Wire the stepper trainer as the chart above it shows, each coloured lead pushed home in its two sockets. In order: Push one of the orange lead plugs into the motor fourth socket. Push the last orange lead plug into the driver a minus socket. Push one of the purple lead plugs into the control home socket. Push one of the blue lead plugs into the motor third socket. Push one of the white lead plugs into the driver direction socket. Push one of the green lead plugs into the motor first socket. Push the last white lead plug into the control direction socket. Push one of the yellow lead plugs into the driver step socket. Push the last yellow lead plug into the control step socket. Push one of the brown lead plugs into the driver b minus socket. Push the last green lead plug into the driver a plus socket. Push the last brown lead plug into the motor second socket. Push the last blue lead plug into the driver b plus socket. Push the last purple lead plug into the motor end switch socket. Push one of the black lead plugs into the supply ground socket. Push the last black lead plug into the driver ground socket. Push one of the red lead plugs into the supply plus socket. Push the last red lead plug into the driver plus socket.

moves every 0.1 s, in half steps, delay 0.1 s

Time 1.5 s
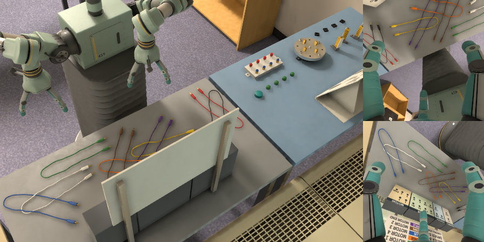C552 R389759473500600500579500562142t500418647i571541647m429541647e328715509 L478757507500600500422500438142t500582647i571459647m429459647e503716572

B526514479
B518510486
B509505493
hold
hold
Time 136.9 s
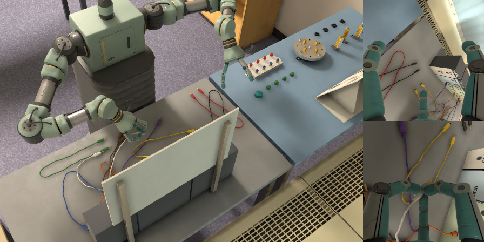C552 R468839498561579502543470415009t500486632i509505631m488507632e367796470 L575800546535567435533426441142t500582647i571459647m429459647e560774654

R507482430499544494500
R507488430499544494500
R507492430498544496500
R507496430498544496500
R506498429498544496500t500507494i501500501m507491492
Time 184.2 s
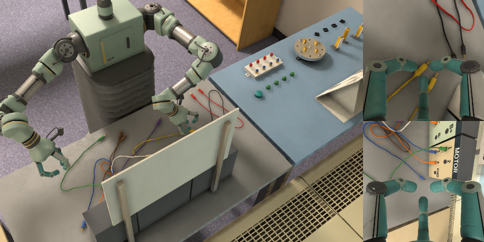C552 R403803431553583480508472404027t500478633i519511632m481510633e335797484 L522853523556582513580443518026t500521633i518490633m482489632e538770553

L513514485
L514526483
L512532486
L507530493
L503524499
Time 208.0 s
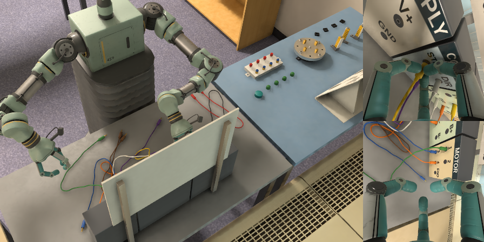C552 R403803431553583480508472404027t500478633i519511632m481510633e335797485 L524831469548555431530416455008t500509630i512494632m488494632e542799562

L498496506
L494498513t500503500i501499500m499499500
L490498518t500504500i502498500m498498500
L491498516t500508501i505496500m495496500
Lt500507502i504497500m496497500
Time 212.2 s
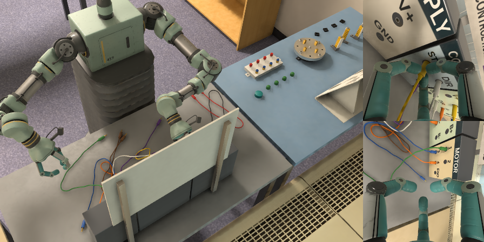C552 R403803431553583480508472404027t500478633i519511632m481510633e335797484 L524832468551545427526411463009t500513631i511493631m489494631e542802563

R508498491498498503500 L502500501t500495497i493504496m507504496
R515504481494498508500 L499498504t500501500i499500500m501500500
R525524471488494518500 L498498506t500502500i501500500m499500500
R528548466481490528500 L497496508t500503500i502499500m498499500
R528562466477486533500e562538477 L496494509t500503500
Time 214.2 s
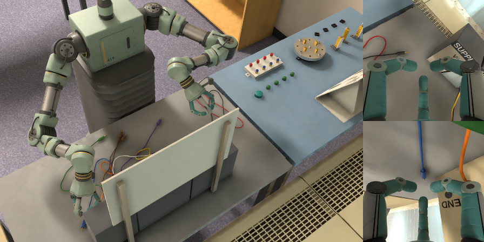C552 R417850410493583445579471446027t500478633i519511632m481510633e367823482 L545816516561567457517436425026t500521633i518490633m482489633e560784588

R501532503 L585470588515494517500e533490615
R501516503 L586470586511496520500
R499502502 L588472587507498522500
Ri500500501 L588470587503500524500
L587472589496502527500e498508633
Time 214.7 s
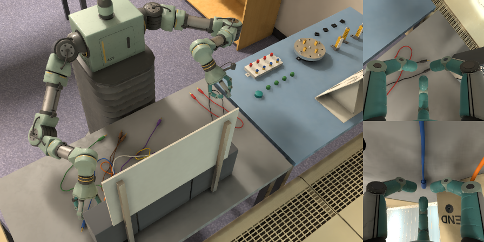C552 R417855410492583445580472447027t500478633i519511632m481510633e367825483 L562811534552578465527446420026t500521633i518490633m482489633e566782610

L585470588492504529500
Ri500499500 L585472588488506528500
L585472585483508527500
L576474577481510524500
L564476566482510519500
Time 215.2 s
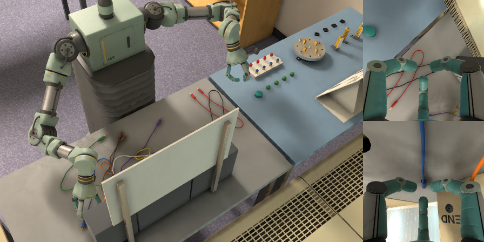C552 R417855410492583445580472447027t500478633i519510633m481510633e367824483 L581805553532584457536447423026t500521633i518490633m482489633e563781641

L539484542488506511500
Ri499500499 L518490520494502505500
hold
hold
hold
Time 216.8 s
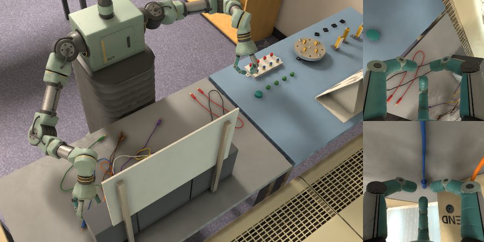C552 R417856410492583445580472447027t500478633i519511633m481510633e367824483 L587803559525583450537444426026t500521633i518490633m482489633e559777654

R497530501
R497520501
Ri500500499
hold
hold
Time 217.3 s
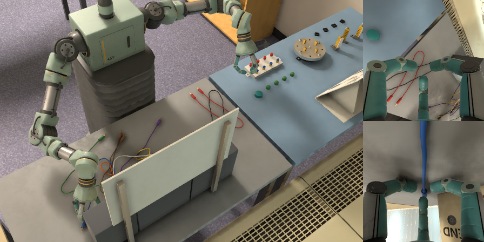C552 R417860410492583445580473447026t500479632i518511632m481510633e367826484 L587803560525583450537444426026t500521633i518490633m482489633e559777654

hold
Rt500505501i496498501m505498500
R499502502
Ri496497500m505497499
Rt500504500i496497500m505497500
Rt500504500i496497500m505497500 L497496501
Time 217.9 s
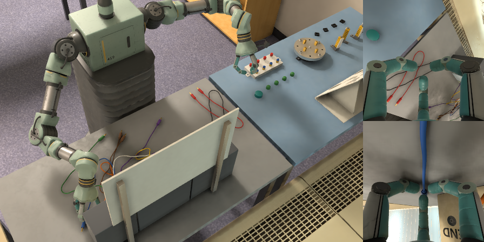C552 R417861410492583445580473447015t500484633i514508633m487507633e367826485 L587803559525583450537444426026t500521633i518490633m482489633e559777654

Rt500504500i496497500m504498500
Rt500504500i496497500m505497500
Rt500505500i496497500m505497500
R489498502t500505500i496497500m505497500
R474498502t500505500i496497500m505497500
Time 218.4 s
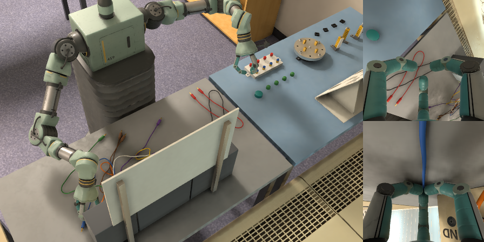C552 R417861410492583445580472447002t500491633i508505633m493504633e367826485 L587803559525583450537444426026t500521633i518490633m482489633e559777654

R456498504t500506499i495497499m506497499
R443498505t500504499i494496499m506496498
R438498506t500504497i496497497m504497496
R442500503t500506495i493496494m507495493
R454498503t500502498i497498497m503497497
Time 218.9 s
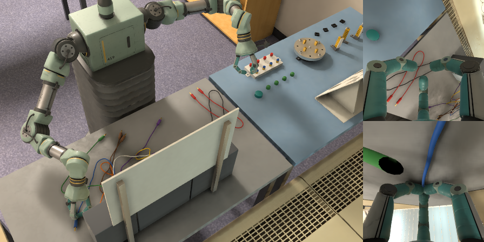C552 R407861410492583445580472447000t500492635i507504635m495504635e358825486 L587803560525583450537444426026t500521633i518490633m482489633e559777654

R474496502t500485508i514508508m486508508
R489492502t500463513i532518511m467518512
R496488502t500453511i537521510m460523510
R498492503t500455506i541522505m467519504
R499498502t500463501i537518501
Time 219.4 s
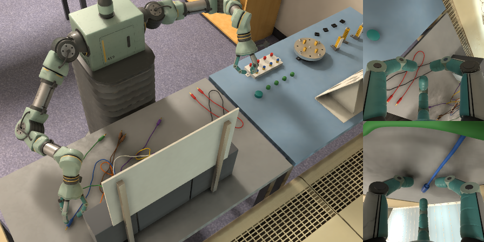C552 R402856411492582444580472447071t500460645i535523645m458525647e353822487 L587803560525583450537444426026t500521633i518490633m482489633e559777654

R497498501t500468498i532514498
R497498501t500477497i525509497
R498492503t500490500i506499500
R499480504t500505502i496494501
R501462503t500511503i491491502m505497500
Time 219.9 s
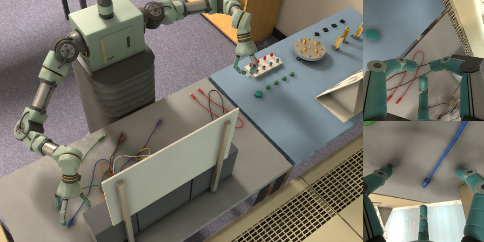C552 R402854411492583445580472447111t500434645i556534645m450529646e353821486 L587803559525583450537444426026t500521633i518490633m482489633e559778654

R499444502t500513502i487491501m510494500
R499436502i490494501
R499438502t500497500i499500500m497502500
R499452502t500496500i505503500m492504500
R499472502m493504500
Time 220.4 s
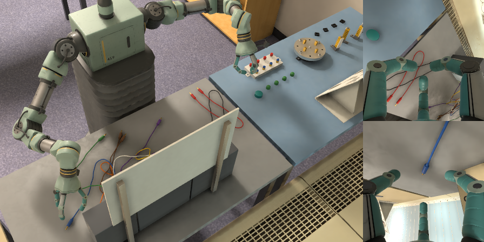C552 R402842411492583445580472447095t500442646i547527647m453527647e353816483 L587803559525583450537444426026t500521633i518490633m482489633e559777654

hold
hold
hold
R505480518499496497500t500507500i496498500m504498500
R514464536499492494500t500513500i490494500m510494500
R526462564499480487500t500505500i496497500m504498500
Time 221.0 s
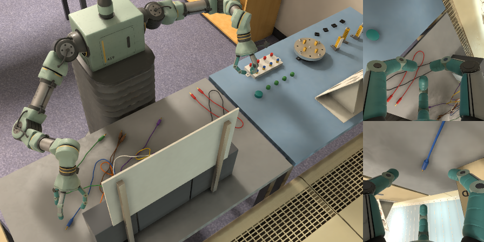C552 R403839412494583444581471448094t500446647i548528647m452527647e352815483 L587803559525583450537444426026t500521633i518490633m482489633e559777654

R539474585501470481500t500498500i498499500m502499500e460502519
R544486598504464476500t500503500i496498500m503498500e455508527
R546492602507462476500t500504500i495497500m505497500e456508528
R544492601511462476500t500502500i498499500m503499500e463504525
R547492601513460477500t500502500i498499500m502499500
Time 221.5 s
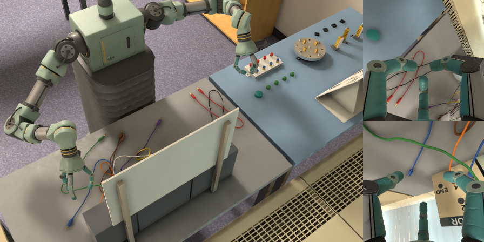C552 R413835431519583447585460467078t500452647i541523647m459523647e342815488 L587803560525583450537444426026t500521633i518490633m482489633e559778654

R547492601516460480500t500506499i493496499m507496499
R547492601518460481500t500502500i498499500m502498500
R547492601520460485500i501501500m499501500e495504507
R547492601522460486500e503508502
R550492600522460489500i502501500e513508495
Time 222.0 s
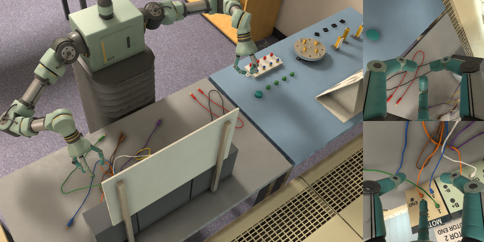C552 R424834454544584468586451488073t500455646i538522646m462522646e338816491 L587803559525583450537444426026t500521633i518490633m482489633e559778654

R548492599524460490500e520504489
R549492597525460495500m499500500e531502480
R548492599526460498500e541502475
R550492600526462501500e553502469
R550492600525462503500e562502467
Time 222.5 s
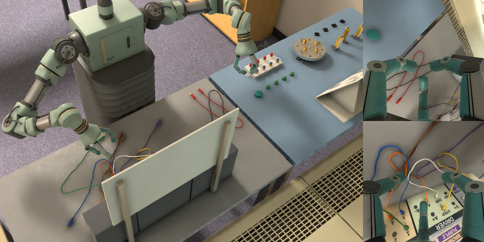C552 R435833475553585496585447503075t500454647i540523646m461523646e343816488 L587803559525583450537444426026t500521633i518490633m482489633e559778654

R551492598525462505500e574502463
R551494598523460509500e585500461
R551500598523460513500e595502464
R549510595520460514500e600508472
R540534576517462517500e590520486
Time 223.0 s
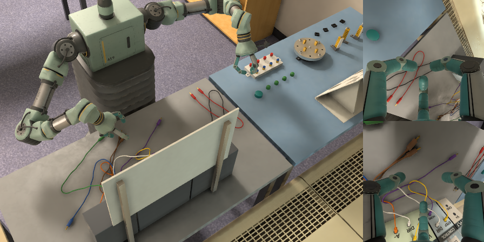C552 R446832498545585527585450519075t500454647i540523646m460523646e359816480 L587803559525583450537444426026t500521633i518490633m482489633e559778654

R527560553516466516500e568534503
R512568528509478511500e539542517
R502562511504488505500
R498538503
hold
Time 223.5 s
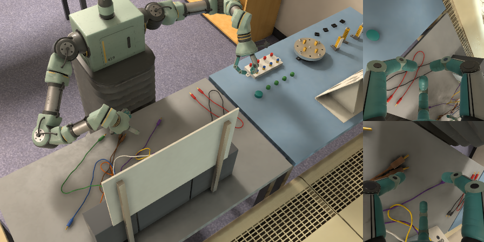C552 R452843510528586543584456533075t500454647i540523646m460523646e372823481 L587803559525583450537444426026t500521633i518490633m482489633e559778654

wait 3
R497498501
hold
hold
R498498499
hold
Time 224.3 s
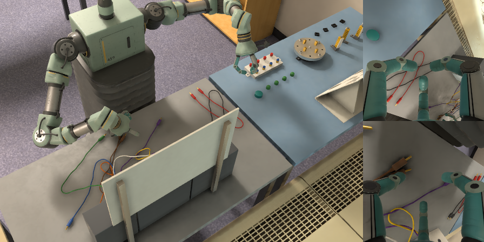C552 R452846510528586543584456533075t500454647i540523646m460523646e372825482 L587803560525583450537444426026t500521633i518490633m482489633e559778654

hold
R497498501
hold
R497506501
R497520501
R497530501
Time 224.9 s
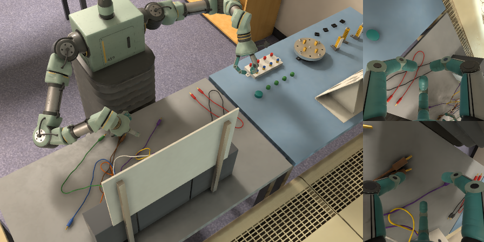C552 R452847509528586543584456533075t500454647i540523646m460523646e372825482 L587803559525583450537444426026t500521633i518490633m482489633e559778654

R496532502
R497522501
R497512501
R506504499
R519504496
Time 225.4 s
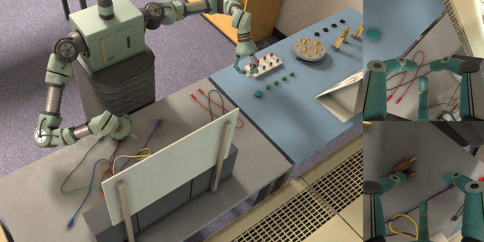C552 R452852510528586543584456533075t500455646i540523646m460523646e371828485 L587803560525583450537444426026t500521633i518490633m482489633e559778654

R535506488t500499500
R546510479e552512502
R548502472e552506499
R540486474e546494490
R526468479t500497501e533480484
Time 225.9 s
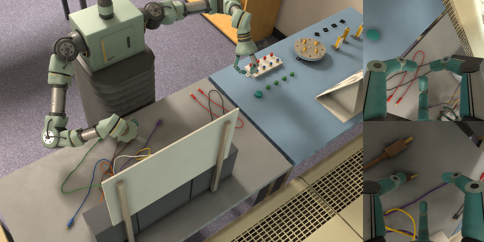C552 R461853506527586543584457533074t500456646i540523646m460523646e379829484 L587803560525583450537444426026t500521633i518490633m482489633e559778654

R511456491
R502458497
R497474501
Rt500501500
hold
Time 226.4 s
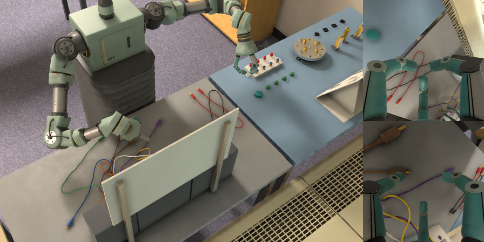C552 R463846504528586543584456533076t500453647i540523646m460523646e383824481 L587803560525583450537444426026t500521633i518490633m482489633e559778654

hold
hold
hold
R488478506502504501500
R479460512504508505500
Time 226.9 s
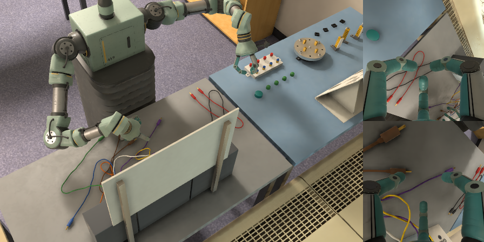C552 R463846504528586543584456533075t500454647i540523646m460523646e383824481 L587803559525583450537444426026t500521633i518490633m482489633e559778654

R469456517508516510500
R462466523510526517500
R457476526512532521500
R455478527514534522500
R453482529514534522500e467476492
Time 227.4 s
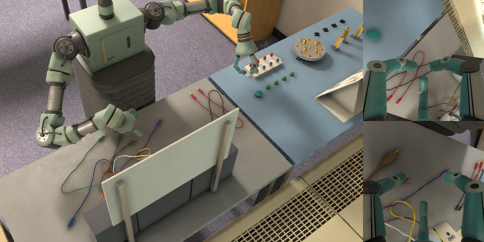C552 R455838509526586544593466512075t500454647i540523646m460523646e376815476 L587803560525583450537444426026t500521633i518490633m482489633e559778654

R453484529514534522500e467478494
R453488529513534524500e467480494
R455494527513532524500
R457506526513532524500
R462520523513534524500
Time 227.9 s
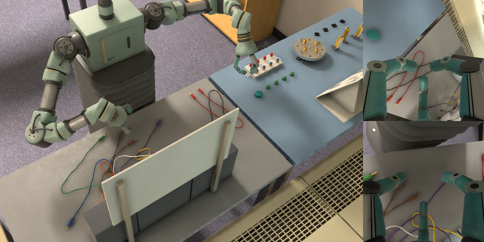C552 R447836514523586546597481487075t500454647i540523646m460523646e370812475 L587803560525583450537444426026t500521633i518490633m482489633e559778654

R473534515511534522500
R484544509510530521500
R493550503507520515500
R497548501
R497532501
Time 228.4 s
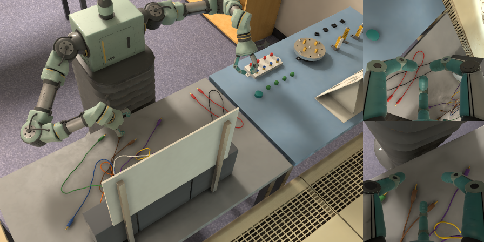C552 R442845517520585548594498465075t500454647i540523646m460523646e364813477 L587803559525583450537444426026t500521633i518490633m482489633e559778654

R497514501
hold
hold
hold
R497514501e500516510
R497528501e499526516
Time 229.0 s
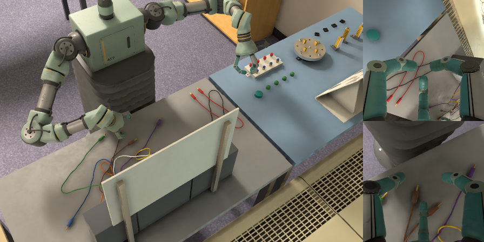C552 R442849517520585548594498465075t500454647i540523646m460523646e363816479 L587803559525583450537444426026t500521633i518490633m482489633e559778654

R497534501
R497528501
R499516502
R496506502
R481502504
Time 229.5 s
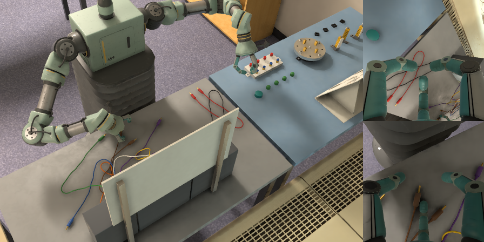C552 R442854517520585548594498465075t500454647i540523646m462522646e362820481 L587803560525583450537444426026t500521633i518490633m482489633e559778654

R463498504m498501501
R453486504m497500501
R453470504m496499501
R468454504
R483450503m500499500
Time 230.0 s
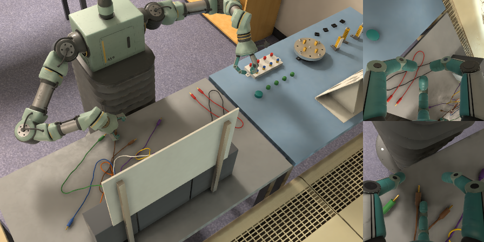C552 R435851517520585548594498465076t500454647i540523646m460523647e356817482 L587803559525583450537444426026t500521633i518490633m482489633e559778654

R494464501m501500500
hold
hold
R497496501
hold
R501496498t500504497i497498498m504498497
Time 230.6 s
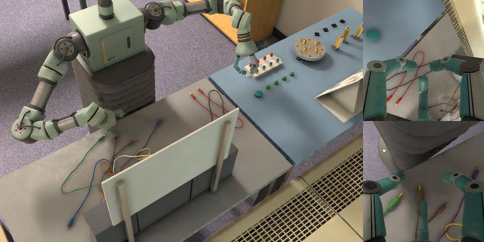C552 R434846518520585548594498465076t500454647i540523646m460523647e355812480 L587803559525583450537444426026t500521633i518490633m482489633e559778654

R520492485497500493500t500510492i490494489m511494488e513510499
R543486466496500485500t500512488i488493486m511494486e524514497
R565480448493502475500t500512489i490494490m509495490e533520498
R576484439490502472500t500509494i491495496m509495496
R567506445489502470500i497499499m503498499
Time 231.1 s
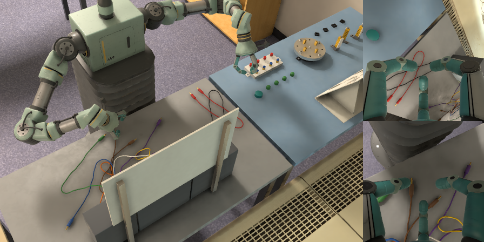C552 R441844512526585546593490465047t500468635i527515634m473516634e358814479 L587803560525583450537444426026t500521633i518490633m482489633e559778654

R550536459487500474500t500503499i495497499m505497499
R526552479489500480500t500504500m503498500
R508552491t500494502m503499499
R501534498t500502500m501499500
R497516501t500503499
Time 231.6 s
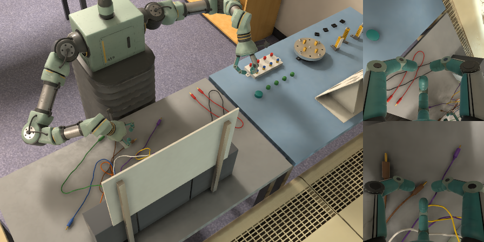C552 R452852504541582540590472466034t500471634i520512632m479512632e360824485 L587803560525583450537444426026t500521633i518490633m482489633e559778654

hold
Rt500504499i499499500m502499500
Rt500501499i498499499m503499499
Rt500502500i499499500m502499500
Rt500501499i498499499m502499499
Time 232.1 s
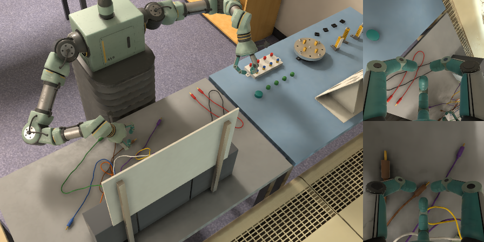C552 R452853504541582540590472466028t500477632i519511632m481511632e360824485 L587803559525583450537444426026t500521633i518490633m482489633e559778654

Rt500501501i500500501m500500501
Rt500501499i498499499m502499499
Rt500500501i500500501m499500501
hold
Ri501501501
hold
R500498500
R509506494e514514505
R517516490500502500500
R520528489
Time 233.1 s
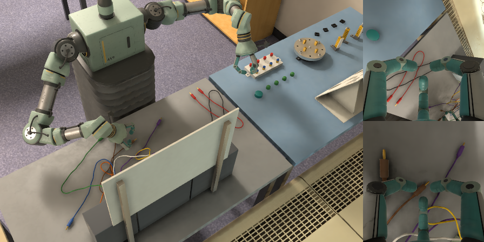C552 R453854503541582540590472466027t500478633i519511633m481510633e362826486 L587803560525583450537444426026t500521633i518490633m482489633e559778654

R516534491498502499500
R508532496
R503524499
hold
R497504501
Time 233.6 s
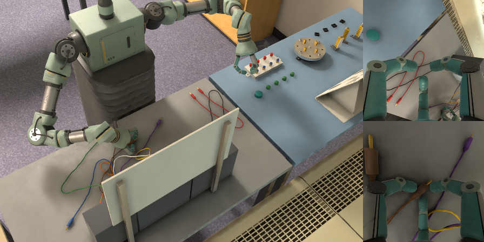C552 R456860502542582539589471465027t500479633i519511633m481510633e364829488 L587803560525583450537444426026t500521633i518490633m482489633e559778654

Rt500504500i496498500m504498500
Rt500505500m505498500
Rt500505500i496497500m505498500
Rt500504500i496497500m505497500
Rt500503501i496497500m505497500
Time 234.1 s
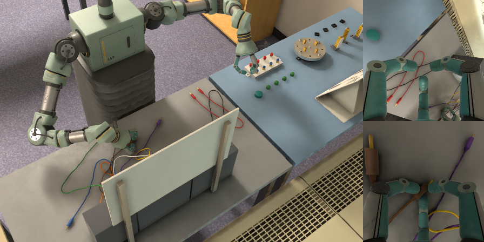C552 R456861502541582539589472465015t500485632i514508633m487508633e364829488 L587803559525583450537444426026t500521633i518490633m482489633e559778654

Rt500503501i495498500m505497500
Rt500500499i498499499m502498498
Rt500502497i496498497m504497496
hold
Rt500503498
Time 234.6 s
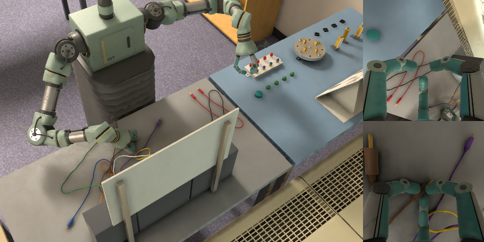C552 R456861502542582539589471465011t500485632i511506632m489507633e364830488 L587803559525583450537444426026t500521633i518490633m482489633e559778654

Rm504496496
R497494501t500504497m505496495
R497488501t500505497m506495495
R497478501i497498499m506494495
R497472501i499499500m505494496
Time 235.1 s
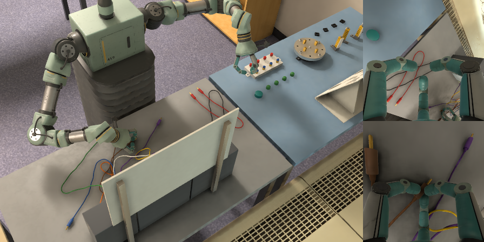C552 R456859502542582539589471465009t500485632i509505630m489507632e364829487 L587803559525583450537444426026t500521633i518490633m482489633e559778654

R497478501
Ri500500501
hold
hold
R497476501500504500500i499499500m505493495
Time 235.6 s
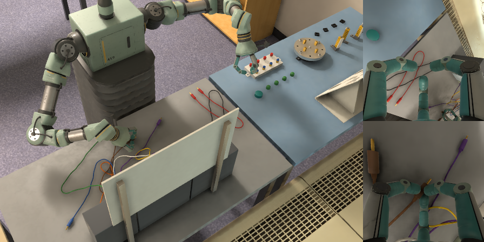C552 R456857502542582539589471465009t500485632i509505631m490507632e364827486 L587803559525583450537444426026t500521633i518490633m482489633e559778654

R498456499501510503500t500506496m505492494
R498442489498522506500i499499499e505466475
R499444477496532509500e504462473
R498448464495540511500i499499500e501462474
R498452457495544511500
